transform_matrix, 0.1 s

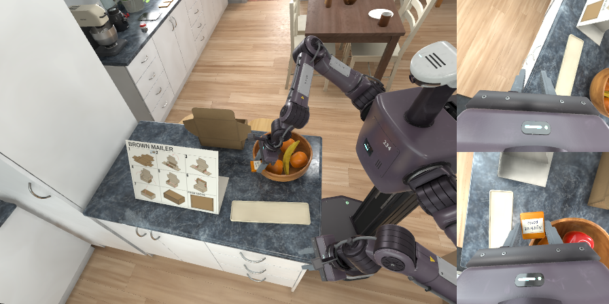R 542 -84 1065, 40 -2 -92, -5 -100 0, 49. L 473 303 1082, 49 -21 -85, 0 -97 24, 30. Base. Camera 625 472 1885, 3 -62 -79, -99 11 -13
right matrix: 0.915 -0.050 0.401 0.542 -0.047 -0.999 -0.018 -0.084 0.401 -0.002 -0.916 1.065; gripper: 0.049
left matrix: 0.871 -0.003 0.491 0.473 0.114 -0.971 -0.209 0.303 0.478 0.238 -0.846 1.082; gripper: 0.030
base: 0.000 0.000 0.000

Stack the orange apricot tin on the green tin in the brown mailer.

right matrix: 0.910 -0.084 0.405 0.521 -0.076 -0.996 -0.038 -0.129 0.407 0.004 -0.914 1.070; gripper: 0.043
left matrix: 0.871 -0.002 0.491 0.473 0.114 -0.972 -0.207 0.303 0.478 0.236 -0.846 1.082
